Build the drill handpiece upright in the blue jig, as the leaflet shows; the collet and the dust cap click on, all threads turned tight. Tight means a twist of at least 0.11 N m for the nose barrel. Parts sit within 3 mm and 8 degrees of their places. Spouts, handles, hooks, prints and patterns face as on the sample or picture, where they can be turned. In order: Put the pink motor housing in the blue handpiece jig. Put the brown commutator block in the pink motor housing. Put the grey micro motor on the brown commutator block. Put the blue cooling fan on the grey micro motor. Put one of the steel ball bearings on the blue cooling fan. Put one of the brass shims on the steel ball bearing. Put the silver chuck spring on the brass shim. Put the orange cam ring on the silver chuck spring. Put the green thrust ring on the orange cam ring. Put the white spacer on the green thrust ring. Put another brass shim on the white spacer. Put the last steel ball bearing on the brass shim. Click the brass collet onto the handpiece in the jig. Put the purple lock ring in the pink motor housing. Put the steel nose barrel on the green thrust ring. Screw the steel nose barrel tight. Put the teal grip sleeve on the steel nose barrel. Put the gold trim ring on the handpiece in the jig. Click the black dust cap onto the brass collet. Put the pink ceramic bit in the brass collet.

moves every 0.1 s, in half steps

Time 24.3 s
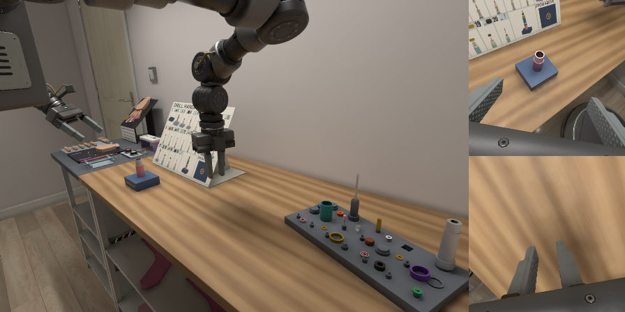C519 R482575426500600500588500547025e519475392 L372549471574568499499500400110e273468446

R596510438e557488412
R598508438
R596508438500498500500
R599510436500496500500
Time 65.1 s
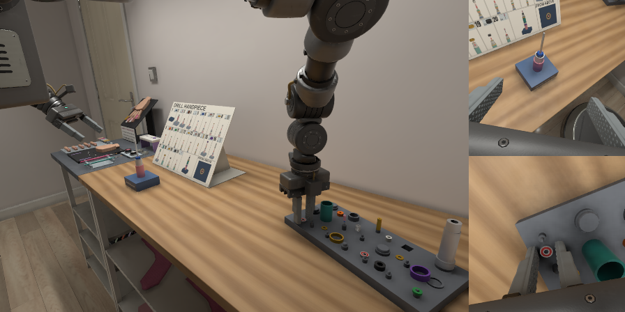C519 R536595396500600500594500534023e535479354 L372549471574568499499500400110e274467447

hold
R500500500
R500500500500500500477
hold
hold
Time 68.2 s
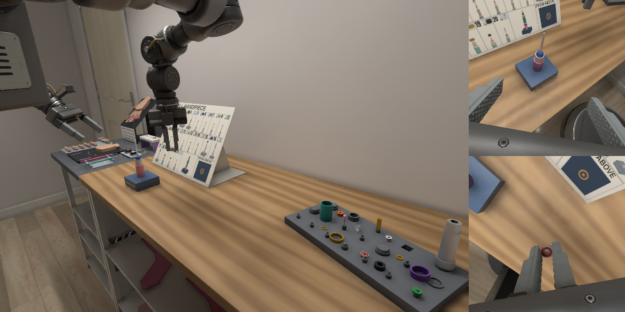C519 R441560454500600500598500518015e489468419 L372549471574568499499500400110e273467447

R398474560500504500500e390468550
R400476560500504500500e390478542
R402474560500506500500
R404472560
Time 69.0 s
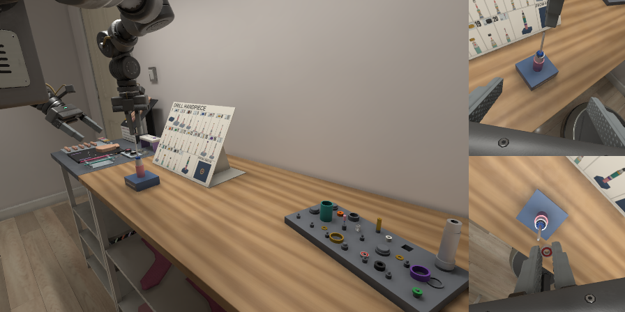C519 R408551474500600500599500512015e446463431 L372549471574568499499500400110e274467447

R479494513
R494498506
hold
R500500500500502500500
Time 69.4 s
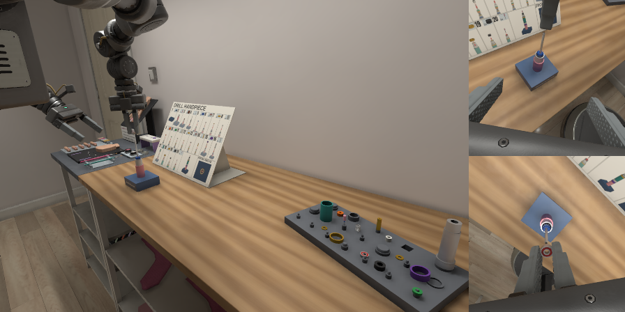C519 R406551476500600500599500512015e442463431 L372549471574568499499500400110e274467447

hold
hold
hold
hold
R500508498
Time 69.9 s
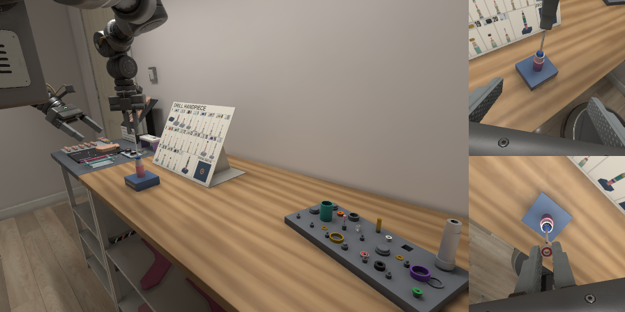C519 R405551476501600500599499511015e442463431 L372549471574568499499500400110e273467447

R500518498
R500526498500498500500
R500526500
R500522500
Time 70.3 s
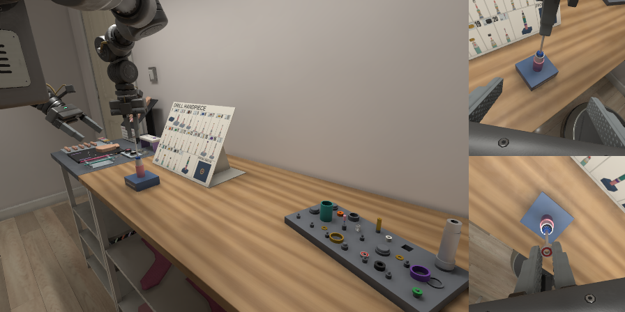C519 R405555476500600500599500512015e441466431 L372549471574568499499500400110e273467447

R500514500
hold
R500502498
hold
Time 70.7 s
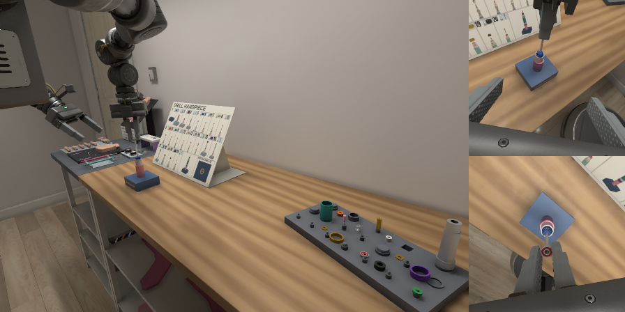C519 R405556476501600500599499512015e441467431 L372549471574568499499500400110e273467447

hold
hold
R500514500
R500528500
R500548500
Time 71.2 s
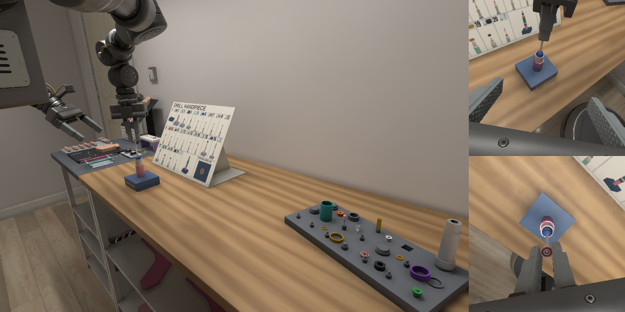C519 R405558476500600500599500512015e441468431 L372549470574568499499500400110e274467447

R502562500
R502566500
R502560500
R500546498
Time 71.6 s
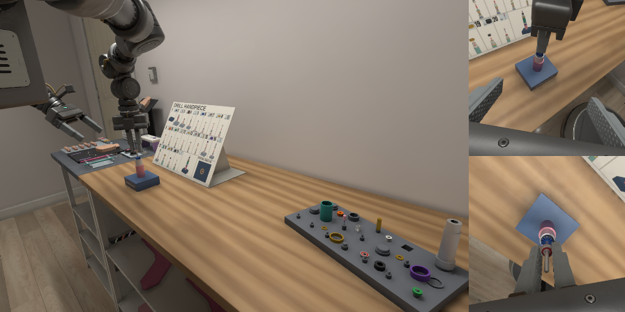C519 R405568476500600500599500512015e438475430 L372549470574568499499500400110e274467447

R500534498
R500526498
R500524500
hold
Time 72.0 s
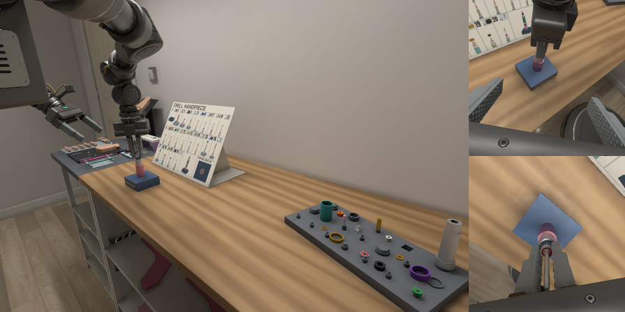C519 R405572476501600500599499512015e437478430 L372549470574568499499500400110e274467447

hold
hold
hold
R502508498e504496500
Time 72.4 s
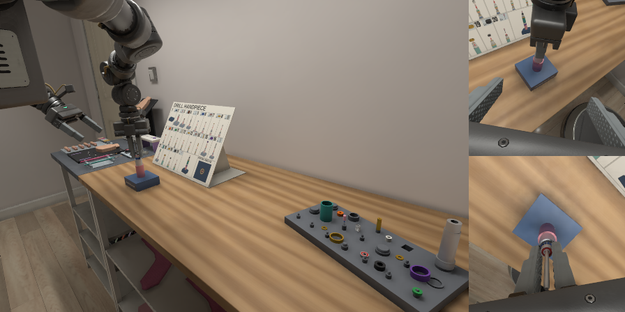C519 R405572476501600500599499512015e437478430 L372549470574568499499500400110e274467447

R502502498
R502500498
R500500500498500500510
R500500498500500500507
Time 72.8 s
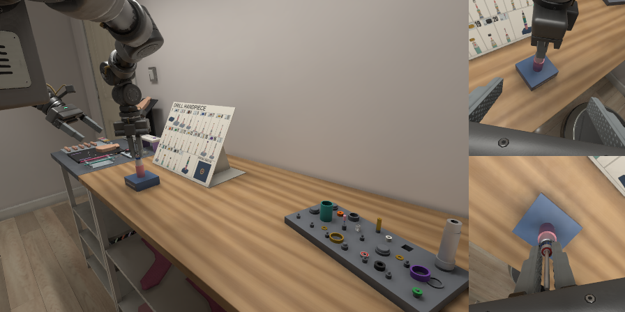C519 R405572476500600500599500512015e437477430 L372549471574568499499500400110e273467447

R500500498
hold
R500498500
R500488500
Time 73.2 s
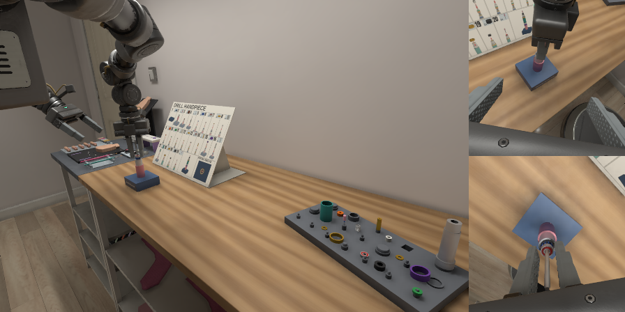C519 R405572475500600500599500512022e438477430 L372549471574568499499500400110e273467447

R500474500
R500452500
R502436500
R502424500
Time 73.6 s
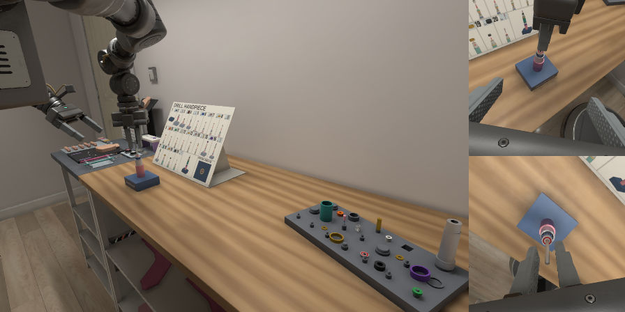C519 R405562476500600500599500512022e440471431 L372549471574568499499500400110e273467447

R508426496
R525440483
R549462468500498500500e576452497
R576488451500496500500e600460490
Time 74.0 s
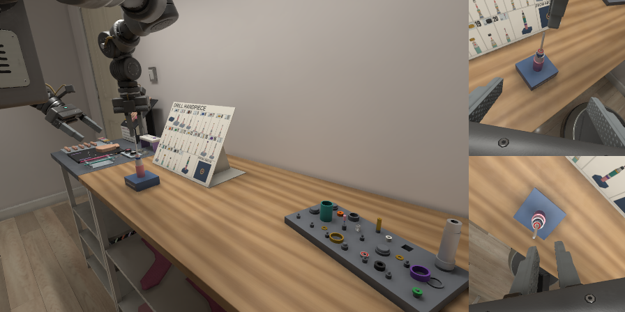C519 R411552472501600501599499513022e449462431 L371549471574568499499500400110e273467447

R590506439498494500500e611476484
R595518434498494502500e617498476
R597518436498494502500e613502470
R597522434498494500500
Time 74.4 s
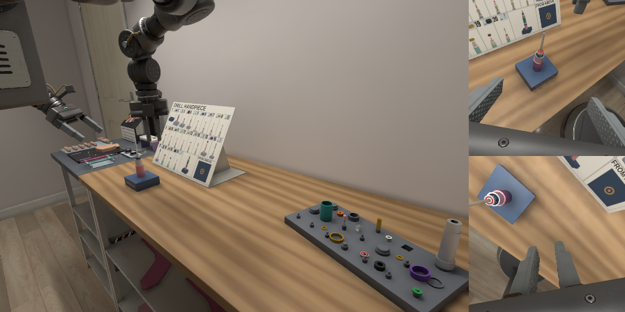C519 R430555459500600500599500517022e472460426 L372550471574568499499500400110e273467447

R595518436500494500500
R595520434500494500500
R595520436500494500500
R597522436498494500500e586502447
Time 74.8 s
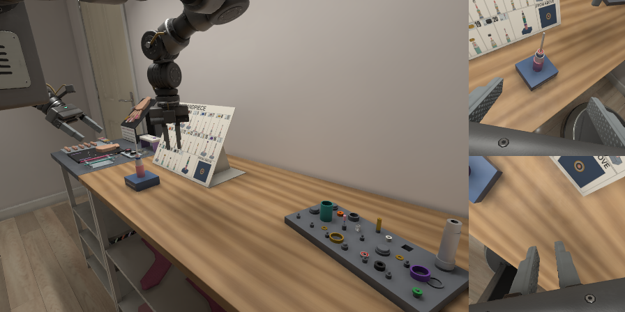C519 R449559446500600501598500521022e492462417 L372549471574568499499500400110e273467447

R594520438498494500500
R595520436500494500500
R595520434500494500500
R597520434500494500500
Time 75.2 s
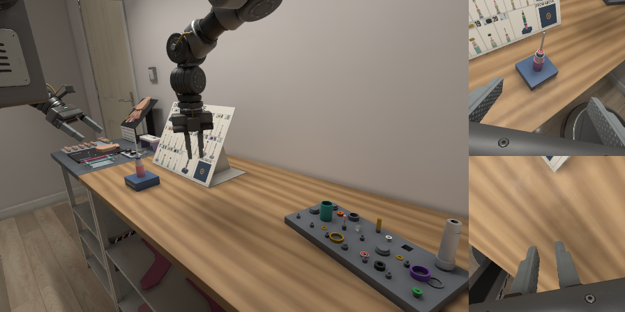C519 R468563433500600501597500525022e509463404 L372550471574568499499500400110e274467447

R597520436498494498500
R595520436498494498500e565502420
R595520436500494500500
R594520438500494500500
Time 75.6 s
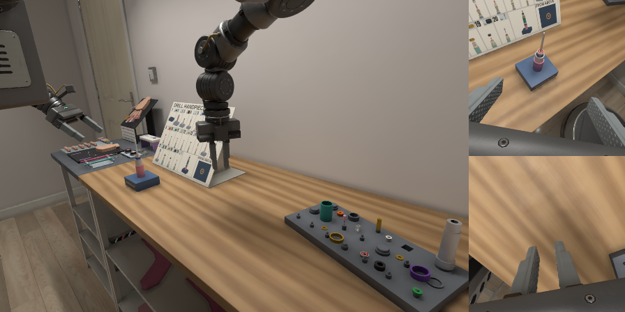C519 R486567420500600500596500529022e522464388 L372550471574568499499500400110e273467447

R595520436500494500500
R595520436500494500500e548520396
R595520436500494500500
R597520436500494498500
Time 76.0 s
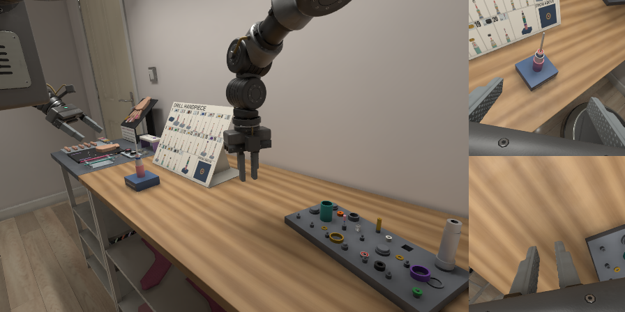C519 R505571407500600500594500533022e532467367 L372549471574568499499500400110e273467447

R597520436500494498500
R595520436
R595520436500494500500
R595520436500494500500
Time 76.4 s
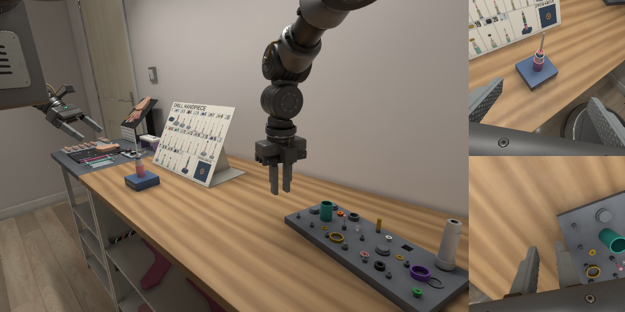C519 R524575395500600500593500537022e536469349 L372549471574568499499500400110e273467447

R597520436500494500500
R594520438500494498500
R597520436500494498500
R595518436500494500500
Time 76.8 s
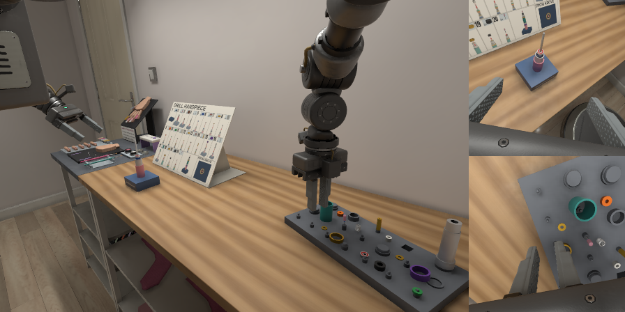C519 R543579382500600500591500541022e537470336 L372549471574568499499500400110e273467447

R597518434500494500500
R594520438500494498500
R594520438500494498500
R592522437500494500500
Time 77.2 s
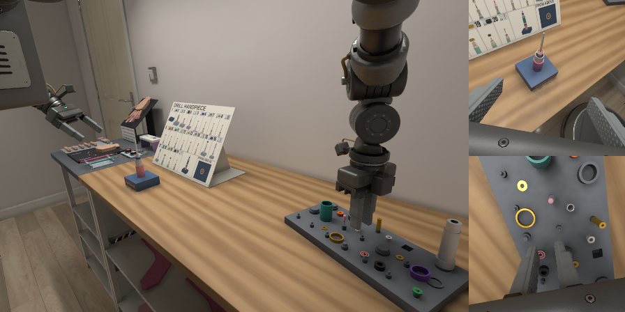C519 R561583369500600500590500545022e537471330 L372549471574568499499500400110e273467447

R586522441500494500500
R568524453
R549524468500498498500
R527522483
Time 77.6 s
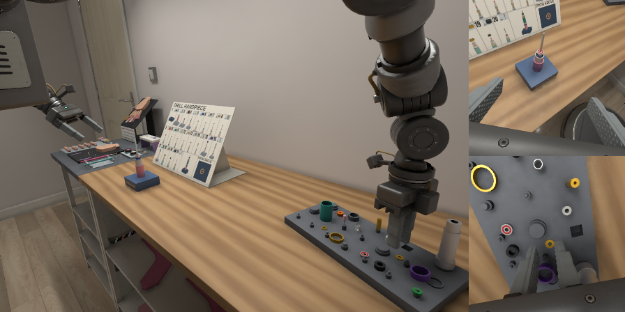C519 R574588360500600500588500547022e537474333 L372549471574568499499500400110e273467447

R512516492
R502508498
hold
hold
R500500500
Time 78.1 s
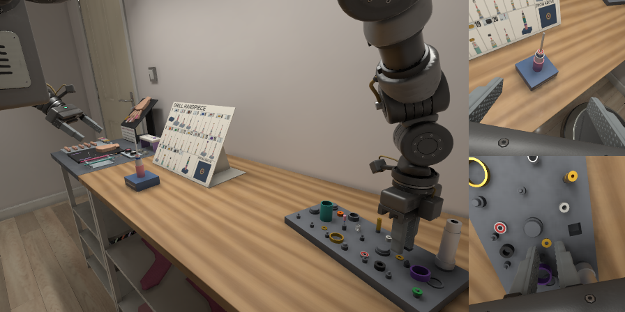C519 R575589360500600500588500547022e537475334 L372549471574568499499500400110e273467447

hold
R500506500500500500497
R498514500
R498520500
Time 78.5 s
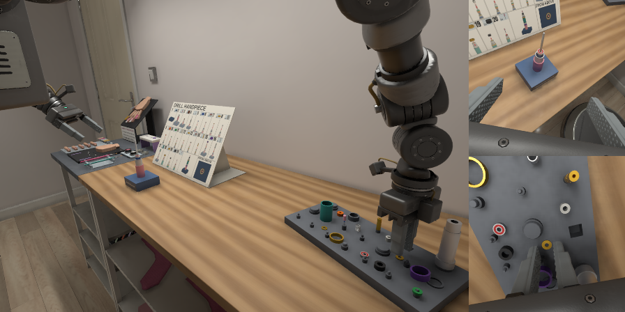C519 R574591360500600500588500547019e537476335 L372549471574568499499500400110e273467447

R500524500
R500522500
R500516500
R500508500
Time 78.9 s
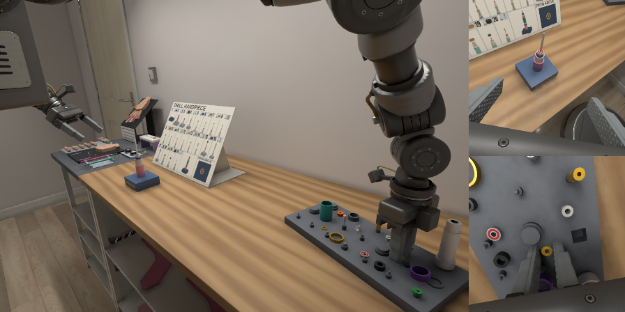C519 R575595360500600500588500547019e536478338 L372549471574568499499500400110e273467447

hold
hold
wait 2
R500500500500498500491
hold
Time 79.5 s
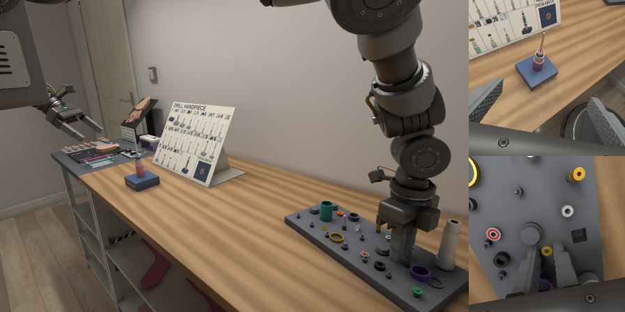C519 R575595360500600500588500547019e536479338 L372549471574568499499500400110e273467447

hold
hold
hold
hold
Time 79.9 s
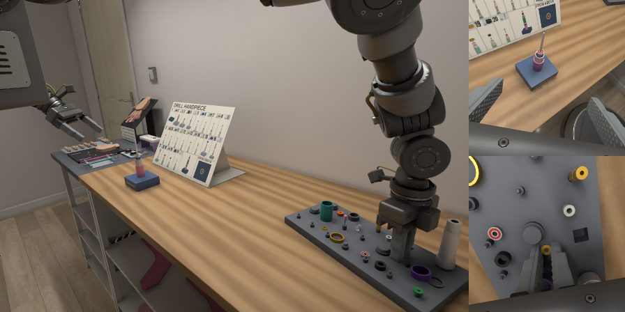C519 R575595360500600500588500548013e536479338 L372549471574568499499500400110e273467447

hold
R500488500
R496472504
R479452513500502500500
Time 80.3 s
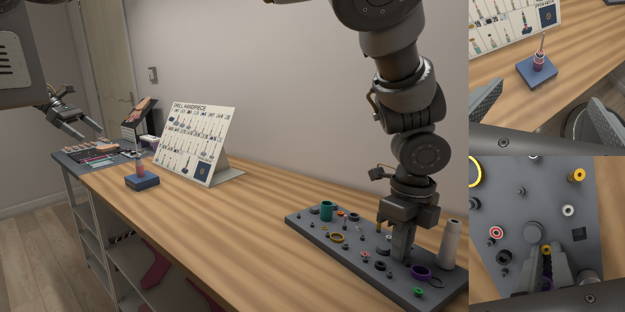C519 R574593360500600500588500548013e537477336 L372549471574568499499500400110e273467447

R459440526500504500500
R434444544500504500500
R418456555500506500500
R408470563500506502500
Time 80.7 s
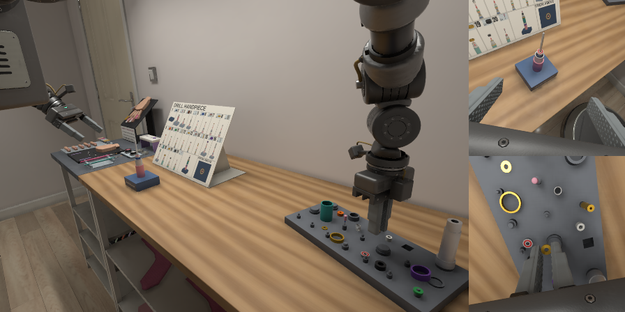C519 R563582368501600500589499545013e537471329 L372549470574568499499500400110e273467447

R405478564500506502500
R403482564500506502500
R403482564500506500500
R403482564500506500500
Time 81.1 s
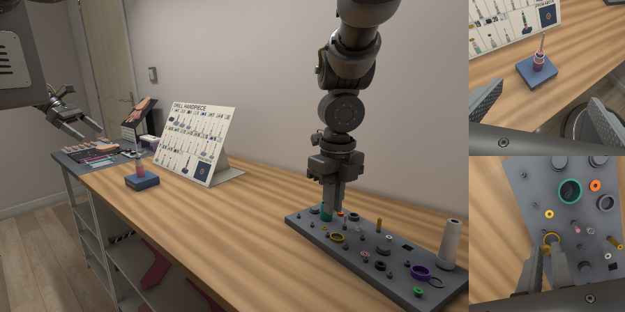C519 R545578380500600500591500541013e537471332 L372549471574568499499500400110e273467447

R403482564500506500500
R405482564500506502500
R405482564500506502500
R403482564500506502500
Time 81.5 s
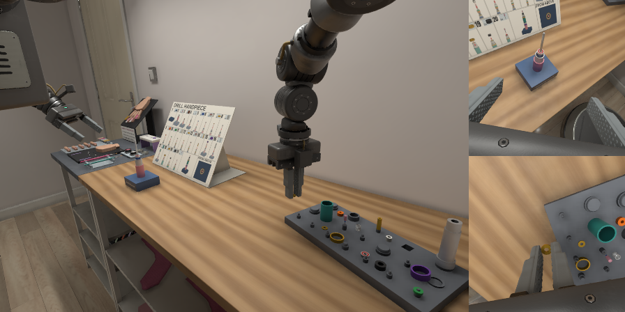C519 R526574393500600500593500537013e537472343 L372549471574568499499500400110e273467447

R403482564500506500500
R406482562500506500500
R403480564e478500593
R403480564498506502500e472496599
